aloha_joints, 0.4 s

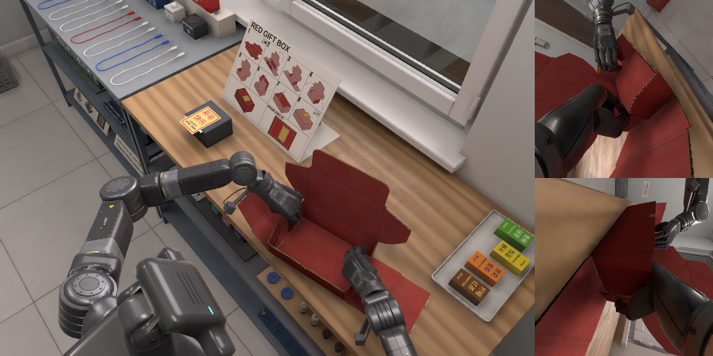R joints 52 48 -61 108 47 -30 -48, 566 -117 47, 82 3 -58, 0 100 6, 23, tips 15 30 123, 20 67 125, 4 68 125, -12 67 122, -28 69 109. L joints 71 41 -65 89 94 -57 -59, 559 115 59, 31 -9 -95, 0 100 -9, 0, tips 15 -42 122, 17 -54 123, 6 -45 63, -10 -43 55, -22 -42 51. Torso joints 232. Base. Camera -34 -258 1115, 50 38 -78, 60 -80 -1
[1.238, 0.719, -1.138, 1.548, 1.648, -0.997, -1.028, 0.00, 0.015, -0.042, 0.122, 0.017, -0.054, 0.123, 0.006, -0.045, 0.063, -0.010, -0.043, 0.055, -0.022, -0.042, 0.051, 0.916, 0.838, -1.056, 1.889, 0.829, -0.524, -0.830, 0.24, 0.015, 0.030, 0.123, 0.020, 0.067, 0.125, 0.004, 0.068, 0.125, -0.012, 0.067, 0.122, -0.028, 0.069, 0.109, 0.232, 0.000, 0.000, 0.000]

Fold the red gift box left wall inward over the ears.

[1.237, 0.715, -1.140, 1.539, 1.650, -1.001, -1.033, 0.00, 0.022, -0.067, 0.109, 0.022, -0.028, 0.108, 0.006, -0.044, 0.064, -0.010, -0.043, 0.056, -0.021, -0.041, 0.051, 0.953, 0.793, -1.092, 1.789, 0.874, -0.481, -0.892, 0.16, 0.015, 0.034, 0.123, 0.021, 0.061, 0.125, 0.004, 0.063, 0.125, -0.012, 0.062, 0.122, -0.028, 0.065, 0.109, 0.232, 0.000, 0.000, 0.000]
